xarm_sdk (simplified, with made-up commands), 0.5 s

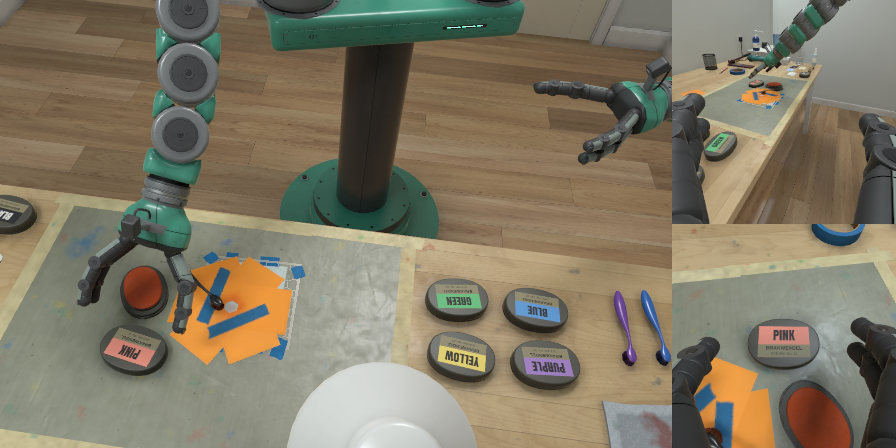R 768 -540 77, 64 -38 -67, -44 -89 8, 113, tips 0 -66 145, 12 64 147, -12 64 147. L 626 104 214, 3 -100 -7, -100 -3 -1, 126, tips 0 75 145, 12 -74 147, -12 -74 147. Camera 1202 -380 747, -62 15 -77, 19 98 5
right.set_servo_cartesian([767.6, -540.4, 77.1, 172.9, -47.5, -21.1])
right.set_gripper_position(759)
right.move_thumb(0.0, -65.6, 145.4)
right.move_index(11.5, 64.1, 146.9)
right.move_middle(-11.5, 64.1, 146.9)
left.set_servo_cartesian([625.7, 104.1, 213.9, -170.2, -85.9, -98.1])
left.set_gripper_position(850)
left.move_thumb(0.0, 75.2, 145.4)
left.move_index(11.5, -74.1, 146.5)
left.move_middle(-11.5, -74.1, 146.5)

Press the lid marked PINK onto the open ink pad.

right.set_servo_cartesian([786.1, -550.5, 46.2, 173.0, -47.5, -21.1])
right.set_gripper_position(707)
right.move_thumb(0.0, -62.0, 145.4)
right.move_index(11.5, 63.0, 146.9)
right.move_middle(-11.5, 63.0, 146.9)
left.set_servo_cartesian([625.7, 103.9, 213.9, -170.2, -85.9, -98.1])
